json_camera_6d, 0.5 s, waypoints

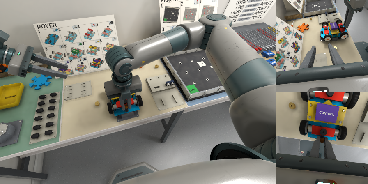R -54 66 587, 0 60 80, 96 -23 18, 15. L -324 -92 567, 75 20 63, 28 77 -58, 46. Base. Camera 589, 0 -60 -80
{"right": {"position": [-0.054, 0.066, 0.587], "rotation": [-0.287, -0.767, 0.574, 0.958, -0.227, 0.175], "gripper": 0.015}, "left": {"position": [-0.324, -0.092, 0.567], "rotation": [0.597, -0.607, -0.525, 0.276, 0.770, -0.576], "gripper": 0.046}, "base": [0.000, 0.000, 0.000]}

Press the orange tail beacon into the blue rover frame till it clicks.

{"right": {"position": [-0.054, 0.072, 0.595], "rotation": [-0.287, -0.768, 0.573, 0.958, -0.227, 0.176], "gripper": 0.000}, "left": {"position": [-0.324, -0.092, 0.567], "rotation": [0.596, -0.608, -0.524, 0.276, 0.768, -0.577], "gripper": 0.046}, "base": [0.000, 0.000, 0.000]}
